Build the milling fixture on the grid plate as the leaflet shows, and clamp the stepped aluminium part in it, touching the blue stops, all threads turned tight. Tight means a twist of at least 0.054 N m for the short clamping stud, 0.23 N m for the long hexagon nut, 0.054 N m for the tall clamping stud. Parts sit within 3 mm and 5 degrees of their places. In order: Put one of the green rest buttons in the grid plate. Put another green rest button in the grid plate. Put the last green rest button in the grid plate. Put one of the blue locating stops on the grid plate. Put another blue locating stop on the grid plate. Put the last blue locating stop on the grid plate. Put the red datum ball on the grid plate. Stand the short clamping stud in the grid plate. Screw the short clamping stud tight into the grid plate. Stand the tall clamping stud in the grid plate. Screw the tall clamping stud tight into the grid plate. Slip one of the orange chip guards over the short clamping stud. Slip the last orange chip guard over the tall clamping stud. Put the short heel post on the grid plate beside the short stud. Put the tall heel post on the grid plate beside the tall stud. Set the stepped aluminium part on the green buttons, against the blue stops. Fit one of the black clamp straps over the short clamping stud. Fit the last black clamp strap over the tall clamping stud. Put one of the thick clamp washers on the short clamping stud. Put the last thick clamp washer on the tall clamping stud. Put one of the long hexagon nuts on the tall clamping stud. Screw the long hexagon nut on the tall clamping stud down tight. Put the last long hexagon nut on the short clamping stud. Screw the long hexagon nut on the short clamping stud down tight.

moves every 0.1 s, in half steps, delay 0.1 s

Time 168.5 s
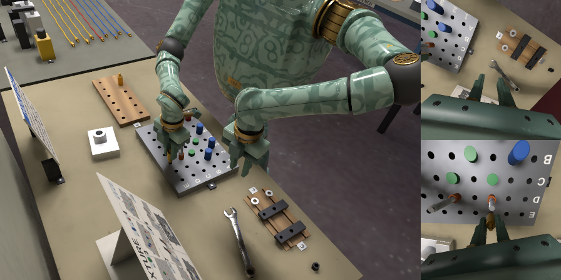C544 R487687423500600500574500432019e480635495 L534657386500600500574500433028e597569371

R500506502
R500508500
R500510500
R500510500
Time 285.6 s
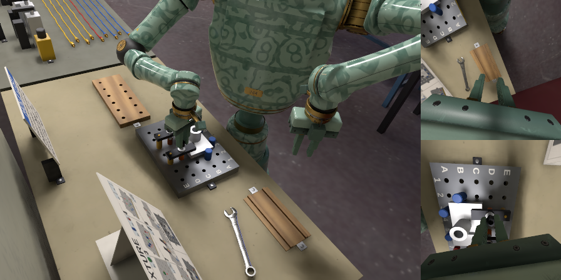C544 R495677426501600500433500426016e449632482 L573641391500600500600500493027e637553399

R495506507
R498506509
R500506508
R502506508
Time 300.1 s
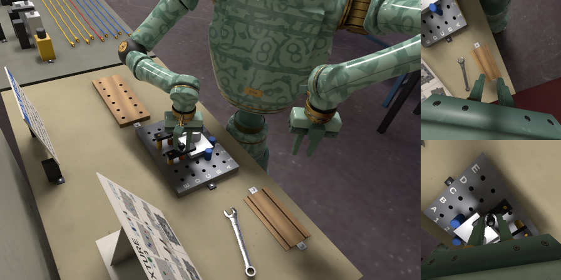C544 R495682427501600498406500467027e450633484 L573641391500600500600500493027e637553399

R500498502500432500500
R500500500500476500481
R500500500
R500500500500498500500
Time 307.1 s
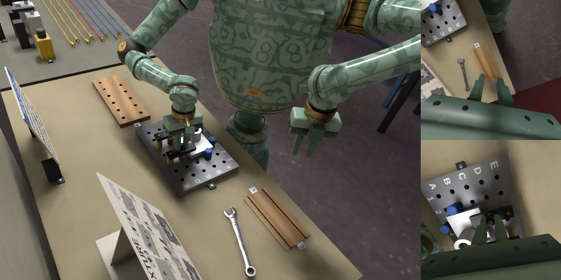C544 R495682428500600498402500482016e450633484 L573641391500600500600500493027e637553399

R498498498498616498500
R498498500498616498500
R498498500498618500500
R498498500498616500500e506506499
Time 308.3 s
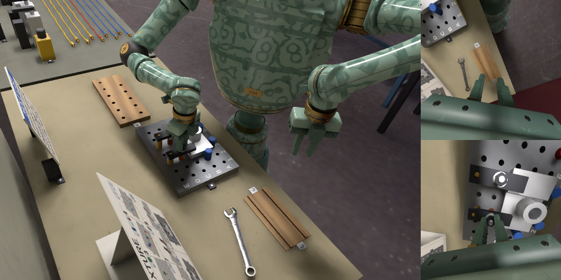C544 R495682428499600502579499562016e452635484 L573641391500600500600500493027e637553399

R498498500498616500500e499502504
R498498500498616500500
R500498500498618500500
R500498500498616500500e499502506
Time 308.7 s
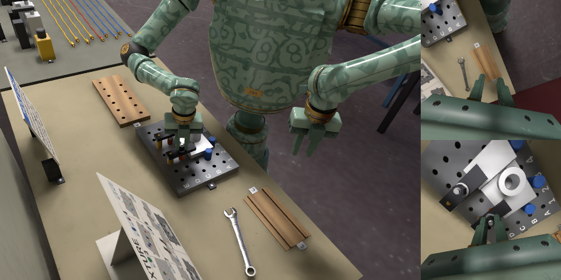C544 R495682428501600503599500489016e452635484 L573641391500600500600500493027e637553399

R500498500498616500500
R500498500498616500500
R500498500498616500500e500502508
R500498500498610500500
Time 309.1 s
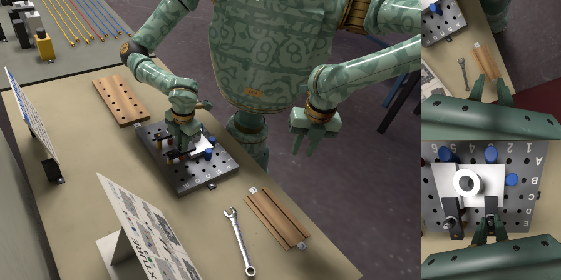C544 R495682428502600502554500416016e452635485 L573641391500600500600500493027e637553399

R500498500498568500500
R500498500498524500511
hold
R500500502498494500500
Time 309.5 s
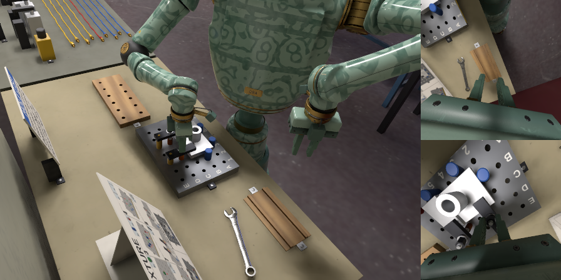C544 R495682427502600500515500401027e452635485 L573641391500600500600500493027e637553399

R500500502500452502500
R500498502500408502500e501502496
R500498500500388500500
R500500502500384502500
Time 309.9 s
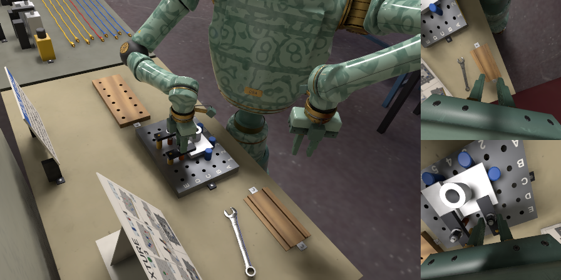C544 R495682428502600501558500418027e452635485 L573641391500600500600500493027e637553399

R500500500500384502500e503498495
R500500500502384502500
R500500502502384502500e502500498
R498500500500384502500
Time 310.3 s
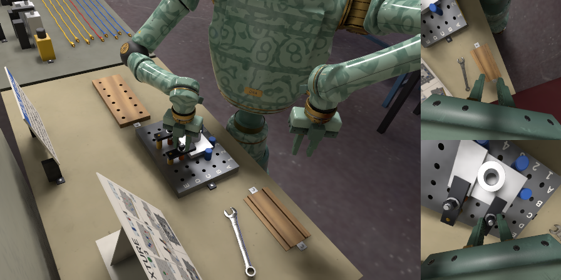C544 R495682428500600502600500504027e452635484 L573641391500600500600500493027e637553399

R498498500500382500500e500502500
R498498500500382502500
R500500500500384502500
R500500500500384502500e502500502
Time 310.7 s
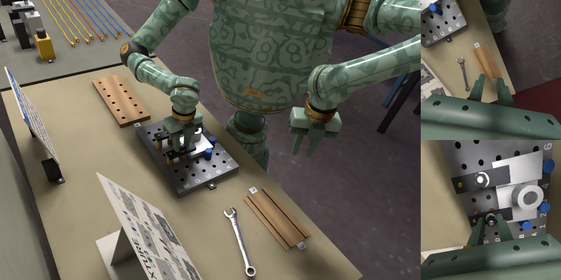C544 R495682428498600501560500580027e451635484 L573641391500600500600500493027e637553399

R500500500500384502500
R502498500500384500500
R500498500502384500500e498500502
R500500500500384502500
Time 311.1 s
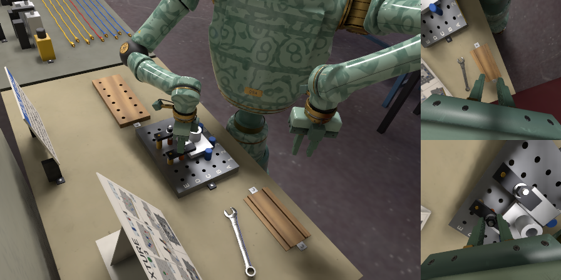C544 R495682427498600499487500599027e451634484 L573641391500600500600500493027e637553399

R502500500500384502500
R500498500500384502500e496498503
R500498502500384500500
R500500502500384500500
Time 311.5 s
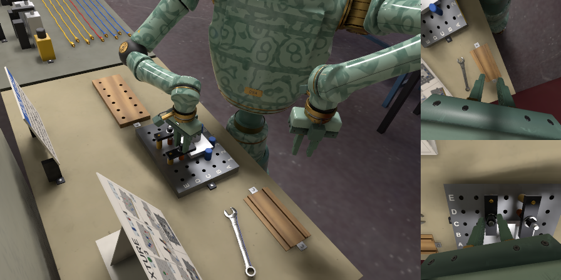C544 R495682427499600498410500543027e451634485 L573641391500600500600500493027e637553399

R500500500500384502500e496498501
R500500500500384502500
R502500502500384500500e498498500
R500498502500392500500
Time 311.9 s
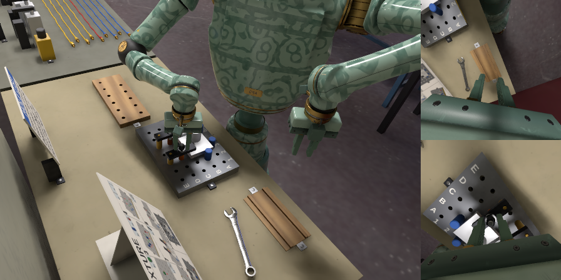C544 R495682427500600498405500468027e450633485 L573641391500600500600500493027e637553399

R500500502500432500500
R500500500500476500481
R500500500500496500500
R500498500500498500500
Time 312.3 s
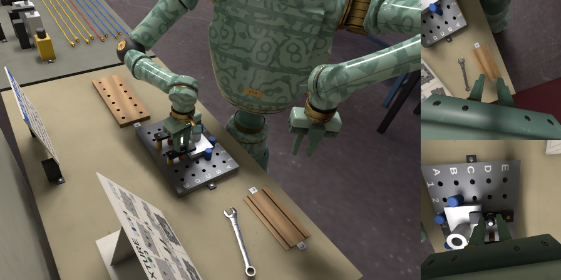C544 R495682428502600498426500432016e449633485 L573641391500600500600500493027e637553399

hold
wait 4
R500496498
hold
hold
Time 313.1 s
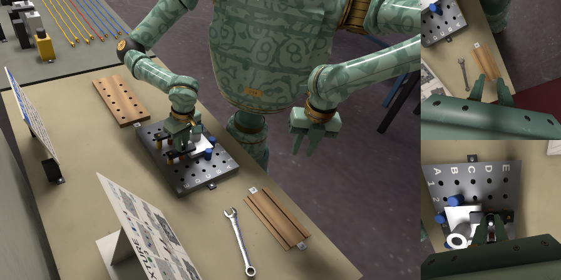C544 R495682427502600499427500432016e449633484 L573641391500600500600500493027e637553399

R500496498500546500500e504504501
R500496498500592500500
R500496498498608500500
R500496498498608500500
